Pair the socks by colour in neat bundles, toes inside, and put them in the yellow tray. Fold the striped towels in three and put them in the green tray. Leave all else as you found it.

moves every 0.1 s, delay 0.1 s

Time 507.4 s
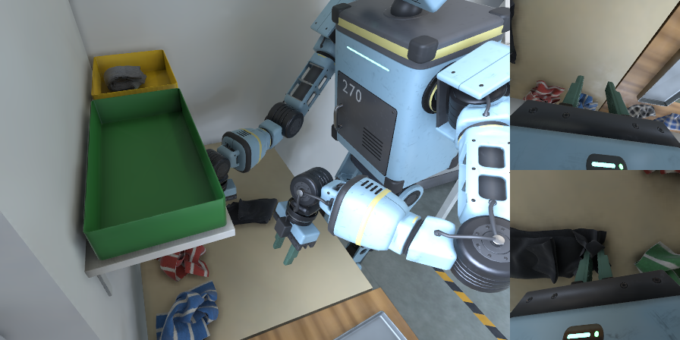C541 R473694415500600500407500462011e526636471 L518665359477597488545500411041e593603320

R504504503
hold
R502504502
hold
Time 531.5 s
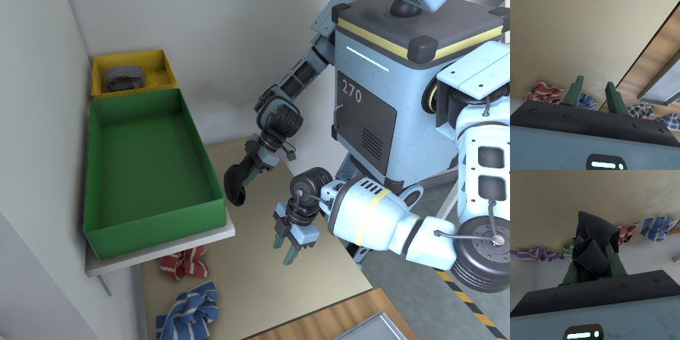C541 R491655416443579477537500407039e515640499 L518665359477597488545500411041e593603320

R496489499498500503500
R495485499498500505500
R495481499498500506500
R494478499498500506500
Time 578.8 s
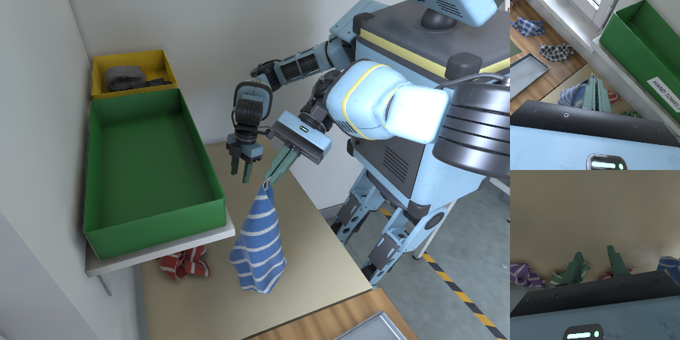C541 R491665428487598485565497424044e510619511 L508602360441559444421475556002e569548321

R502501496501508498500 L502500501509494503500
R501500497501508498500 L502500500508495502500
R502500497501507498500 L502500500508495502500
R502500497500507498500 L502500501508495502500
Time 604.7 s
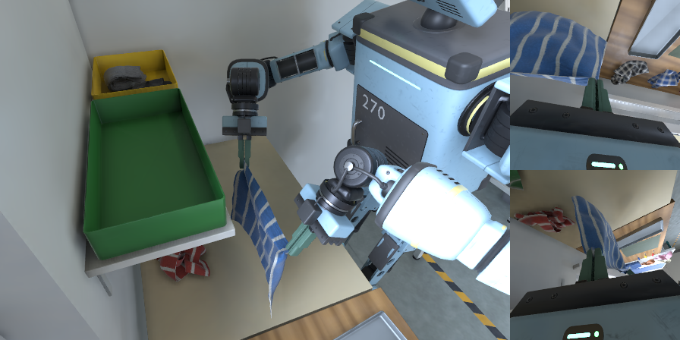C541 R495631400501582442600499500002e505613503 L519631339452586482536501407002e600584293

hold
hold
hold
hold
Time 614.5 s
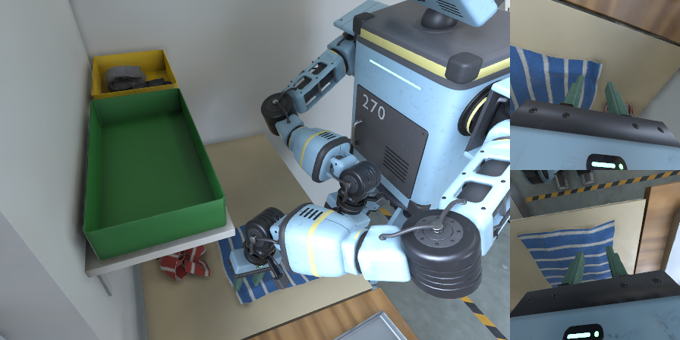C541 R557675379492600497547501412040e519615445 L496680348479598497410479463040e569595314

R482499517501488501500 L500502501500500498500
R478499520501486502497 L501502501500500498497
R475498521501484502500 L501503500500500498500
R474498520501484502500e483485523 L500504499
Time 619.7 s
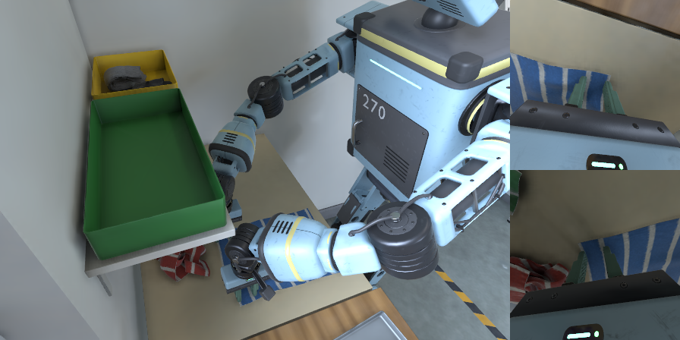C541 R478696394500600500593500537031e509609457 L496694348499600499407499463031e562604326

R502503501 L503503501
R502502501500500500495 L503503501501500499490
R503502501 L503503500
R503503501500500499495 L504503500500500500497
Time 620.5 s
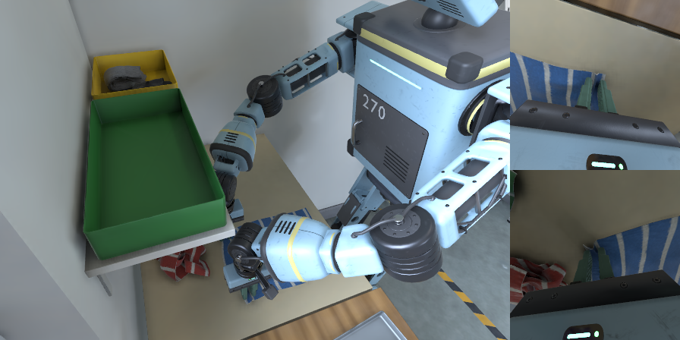C541 R480696395500600500593500537013e508609459 L498694349499600500407499463013e563604325

R502503501
R503502501500500499497 L503503500500500500497
L503503500
R502503501500500500505 L503503500500500499504
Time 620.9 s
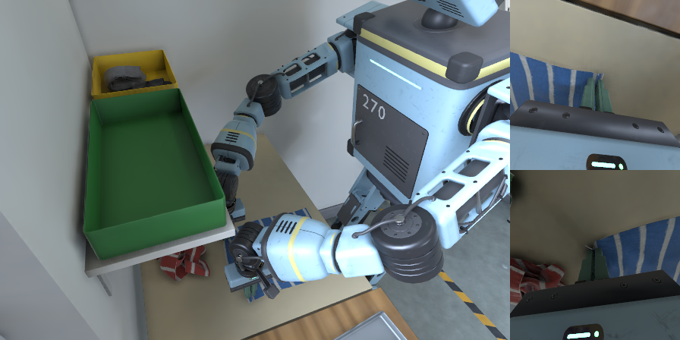C541 R481696395500600500593500537003e508609460 L499694349499600500407499463004e564604324

L503503500
L502503500500500500497
L502503500
R501503501500500499495
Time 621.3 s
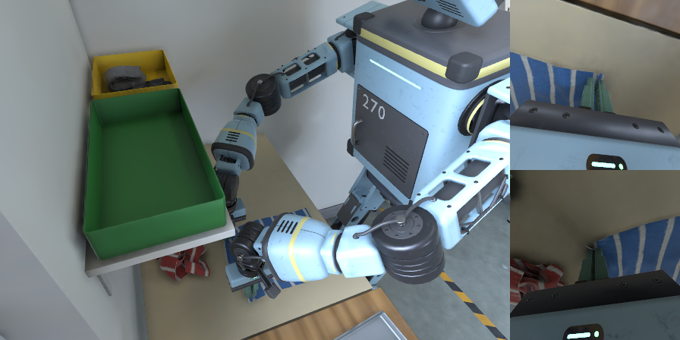C541 R481696395500600499593500537003e507609460 L499694350499600500407499463002e564603324

hold
hold
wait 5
R501499501 L502499500
R501495501 L502495500
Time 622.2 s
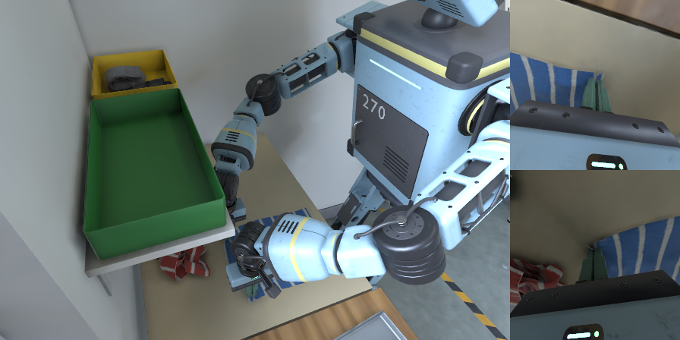C541 R481696395500600499593500537002e507609461 L499694350499600500407499463002e564603323

R502490501500500501500 L502491500
R503488502500500502500 L504488502500500501500
R506488503500500502500e493488510 L507488502499500502500
R509488504499500502500e493487512 L509488502499500503500
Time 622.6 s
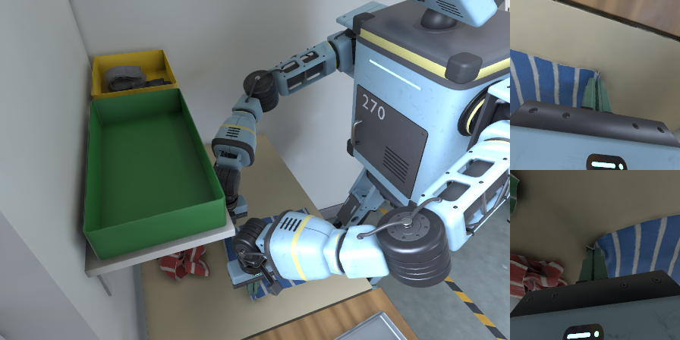C541 R483691396498600499593502537002e505605464 L501689350498600499407498463002e566600320

R511487504499500503500 L511488504499500503500
R513487505498500505500 L513487505498500504500
R516490506498500505500 L517490507498500505500
R518490507498500506500 L518490507498500506500e509489486
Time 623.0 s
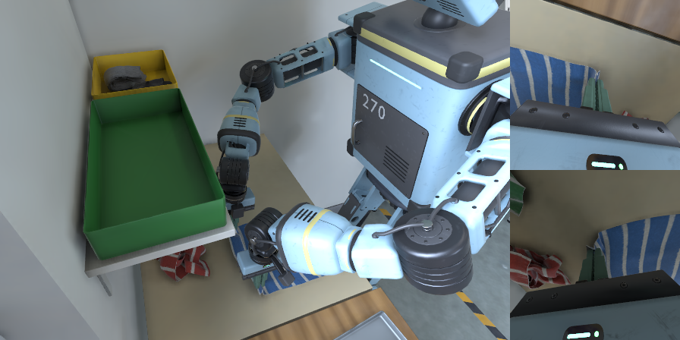C541 R488686398492600496593509537002e501600471 L506684352492600496408491463002e570595314

R519492507498500507500 L520493507498500506500e509490488
R521495507498500507500 L521495507497500507500
R520496507497500507500 L521497508497500507500
R521501508497500507500 L521501508497500507500
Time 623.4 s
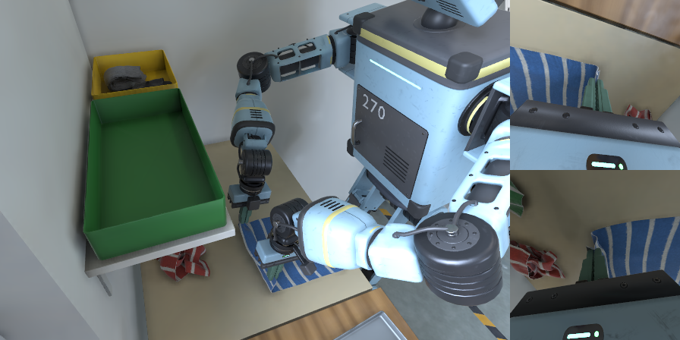C541 R497682401482598492591520536001e500597476 L515681355481598492409480464002e574593309

R520504507498500507500 L520504507498500507500
R518505506498500507500 L518505507498500506500
R516507506498500506500 L516507506498500505500
R514510506498500505500 L514509505498500505500
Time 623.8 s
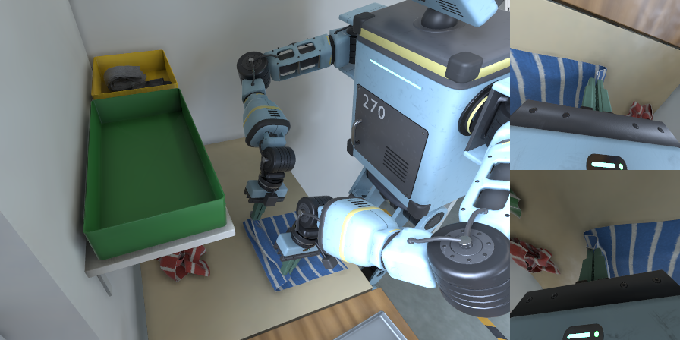C541 R505683404472595488588531535001e500600478 L523682359472595488412470464002e578596307

R511512505499501504500 L512511505498500504500
R509511503499500503500e502507496 L509512504499500503500
R507511502499500502500 L507512502499500502500
R505511501 L505511501499500502500
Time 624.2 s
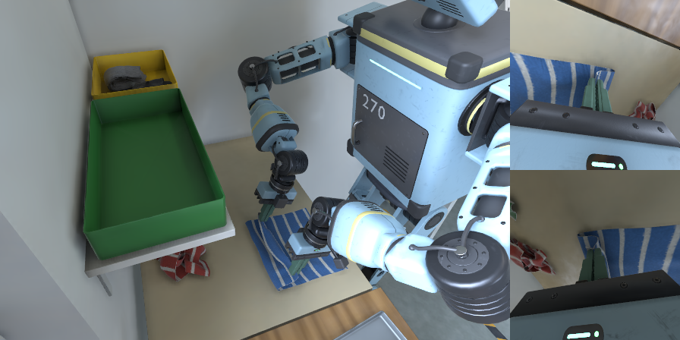C541 R510688407467593486587536534001e501603478 L528687361467593486414464465002e579600308

R503510501500500501500 L502509501e499504502
R501509500 L501509501e499502502
L500505500
R500502500
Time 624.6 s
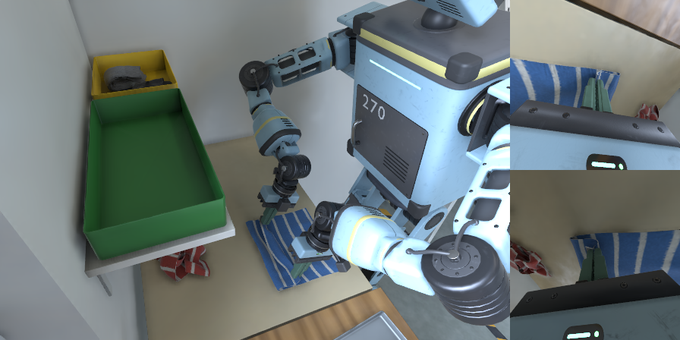C541 R511692407465593486586537534001e502606477 L529691361465593486414462465002e579602309

hold
hold
R496500499501500496500 L496500498502500496500
R492500497503500492500 L492501497503500492500
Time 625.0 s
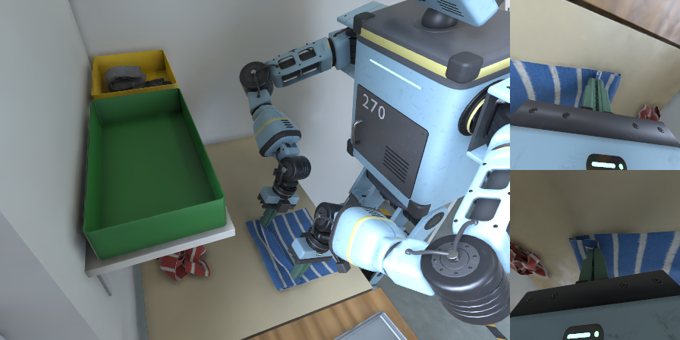C541 R511692407466593486587536534001e502605477 L529691361466593486414463465002e579602308

R491500497504500491500 L491500497503500491500
R494500497503500492511 L493500498503500493510
R498499499 L498499500502500496500
R503499501500500499514 L503499501501500499519
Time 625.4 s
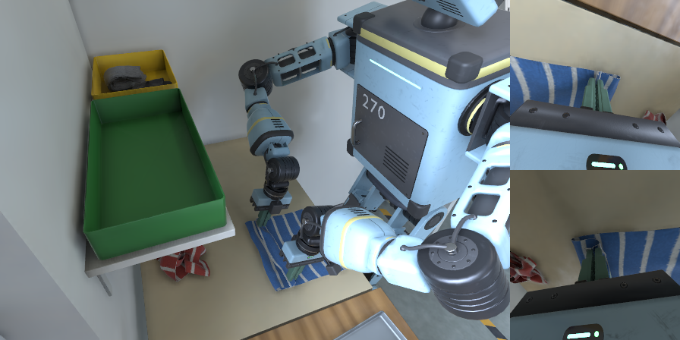C541 R507692406478597491590524536012e501604476 L525691360477597490410475464011e577599309

R505498502 L505498502500500500500
R507498503500500500503 L507498503500500500503
R510498504 L510498504
R513498505500500500503 L514498504500500500503
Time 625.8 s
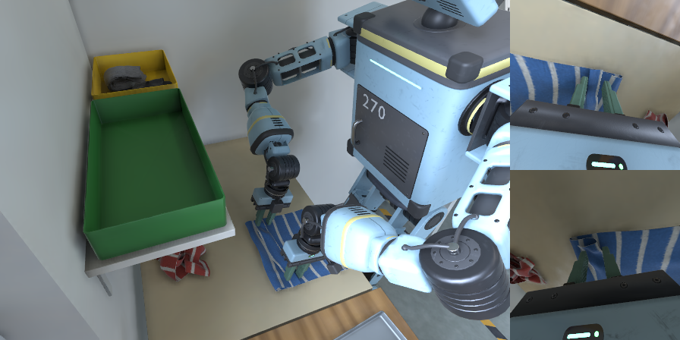C541 R510691407478597491590524536027e501604477 L528690361477597491410476464027e578599309

R516497505 L516497505
R517496506 L517496506
R517492507501500497500e498495501 L517492507501500497500e500494498
R517488507502500495500 L517487507502500494500
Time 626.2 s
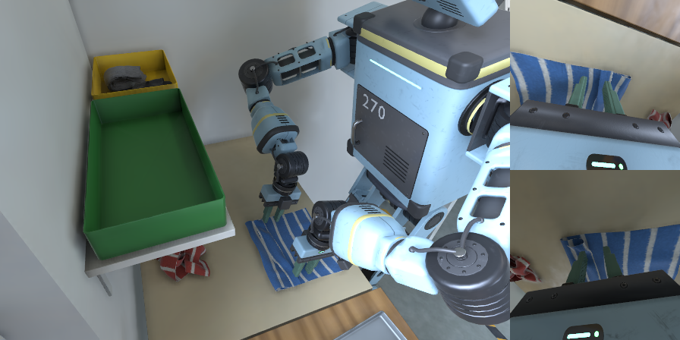C541 R517690409478597491590523536030e501603478 L535689363478597491410476464030e579599307

R518485507503500493500 L517484507502500493500
R520486507503500492500 L520486507503500492503
R521490507502500493500 L522490508503500493500
R524496507502500495500 L523495508502500495500
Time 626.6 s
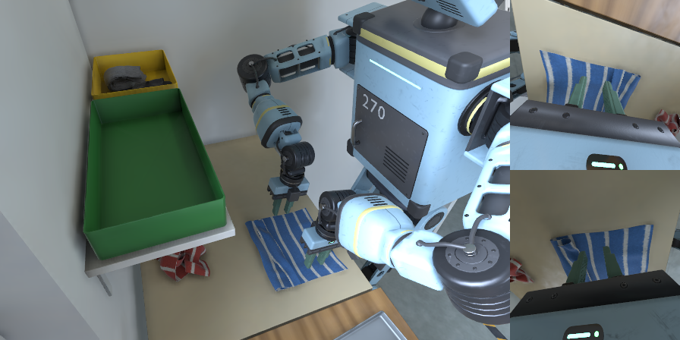C541 R525683413489599495592513536030e500601480 L543682367488599495408487463033e580595305

R525499507502500496500 L524498508501500496500
R525499506501499497500 L524499508501500496500
R520499504501500497500e501501495 L520499506
R514500503 L514499504500500498500
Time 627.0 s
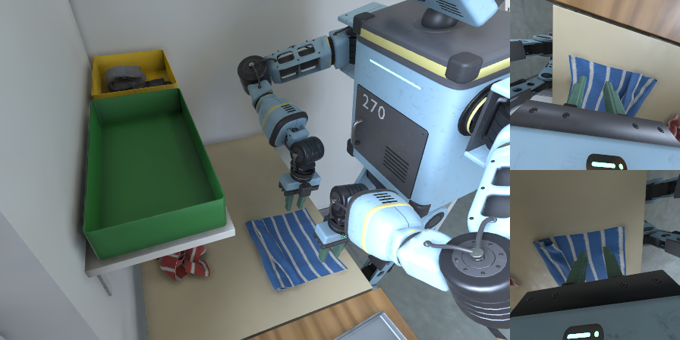C541 R536683416494600497593506537030e501602479 L553681371494600497407494463033e582597305

R507500501
L501500501
L500500500
L500500500
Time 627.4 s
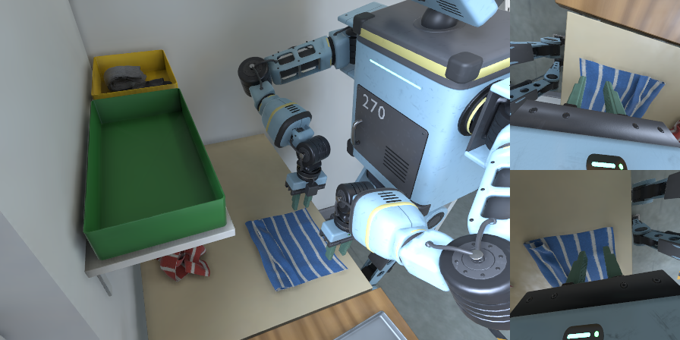C541 R539683416495600498593505536030e501603478 L556681371495600497407495463033e582597305

R498499500500500500496
R491499498500500499500
R483499496501500498494
R477498495501500498500
R472498494500500498495
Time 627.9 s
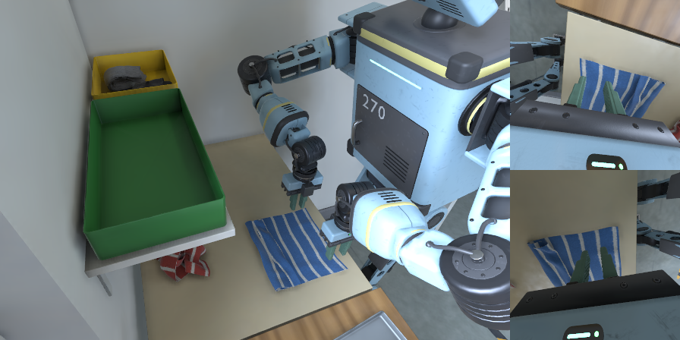C541 R534682415497600499593503537021e500601480 L556681371495600497407495463033e582597305

R469498493500500498500
R468498492501499498494
R469498492
R471499492500500499500
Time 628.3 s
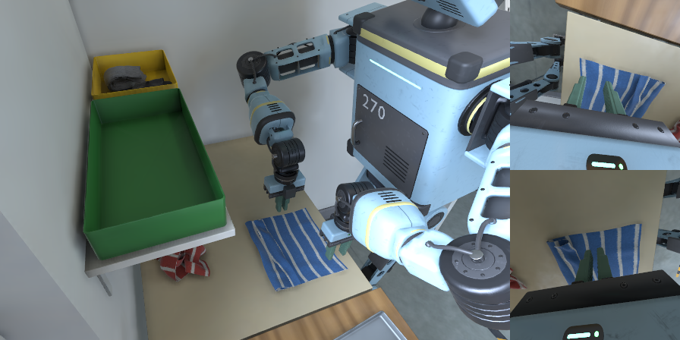C541 R520681411500600500593500537010e499599480 L556681372495600497407495463033e582597305

R473501493e499496496
R474503493500500500497
R474506492
R475508492500500500495
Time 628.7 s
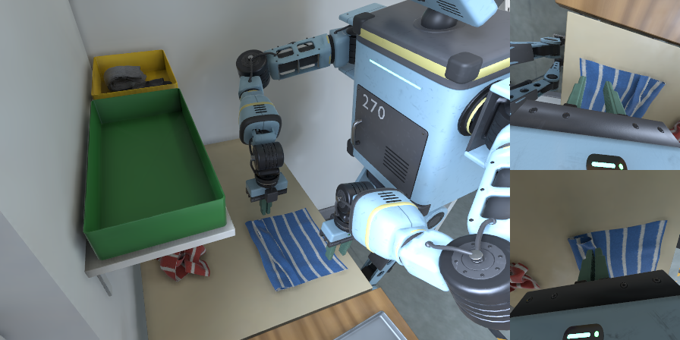C541 R508682408501600500593500537003e500598478 L556681372495600497407495463033e582597305

R479509493
R484511495
R490515497
R493518497
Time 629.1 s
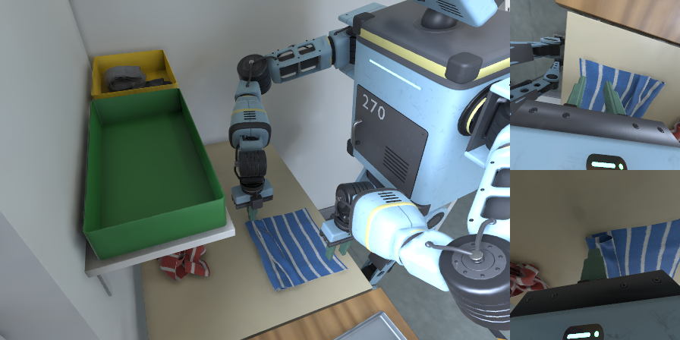C541 R499687405501600500593499537000e501602475 L556681371495600497407495463033e582597305

R496518498
R498515499
R501508500
R505502502
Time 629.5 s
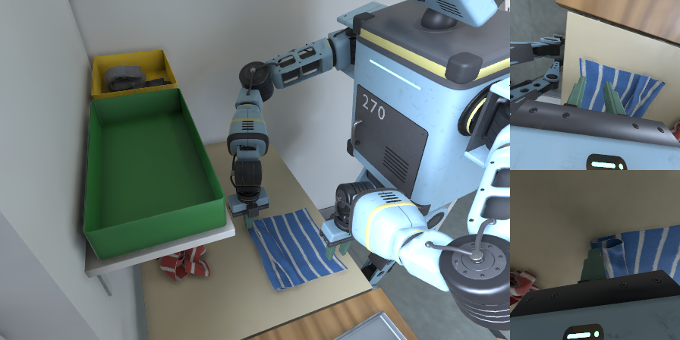C541 R498694404501600500593499537000e502605473 L556681371495600497407495463033e582597305

R509500503e499496503
R511500504
R513500504
R514501504
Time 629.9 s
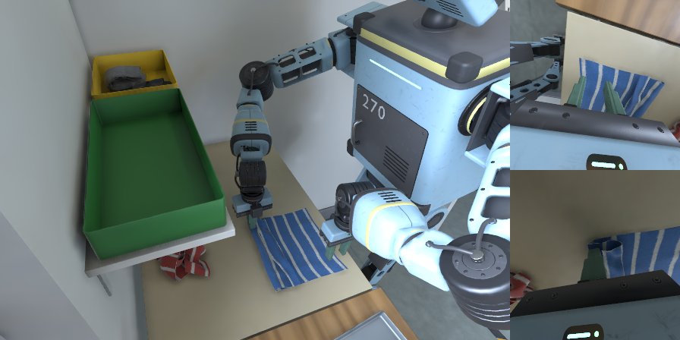C541 R502694406500600500593500537000e502605475 L556681371495600497407495463033e582597305

R514500503
R514500503
R515500503
R514501502
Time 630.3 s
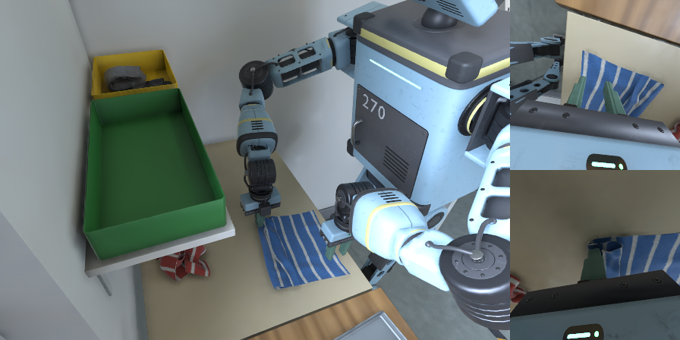C541 R508694407500600500593500537000e502605476 L556681371495600497407495463033e582597305

R511501502
R508500501
hold
R501500500
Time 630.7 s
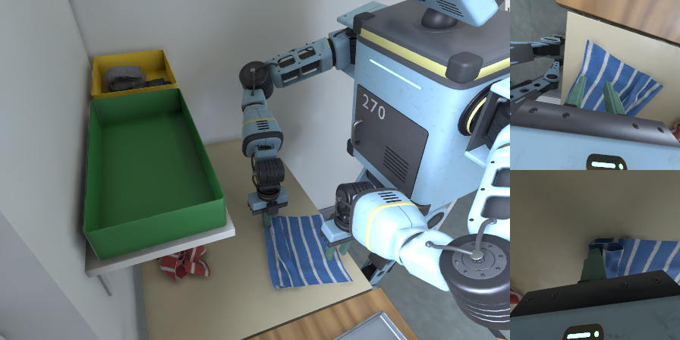C541 R513694408500600500593500537000e502606477 L556681371495600497407495463033e582597305

hold
hold
R500496500500502500500 L487500496500503500497
R499491500500504500500 L473500492501506500500e493490502
R498490499500504500500 L464500489501507499500e491488504
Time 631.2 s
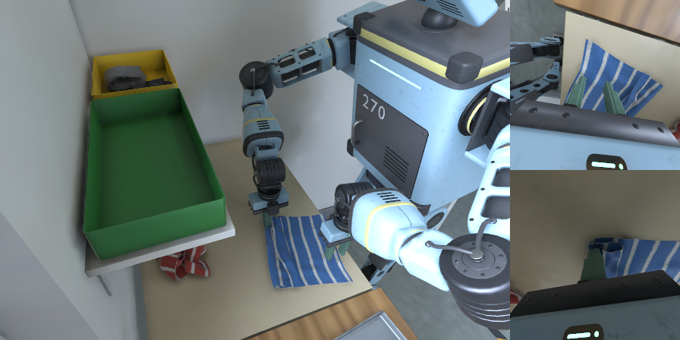C541 R513693408500600500594500535000e502605477 L552681370495600498406495466030e580595305

R499492500500505500510 L461501487500508499500e490491506
R499494499500506500508 L461500488500509499500
R499499500500506500512 L465501489500508499500
R499500499500506500500 L468502491500506500500
